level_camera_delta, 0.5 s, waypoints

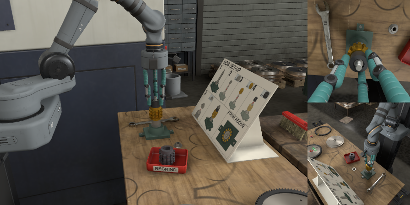R -3 389 1032, 0 100 0, 84 0 -55, 39. Base. Camera 538, -1 36 93, 100 2 0

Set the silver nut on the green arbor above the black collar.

R500498500500500500512 B500500500
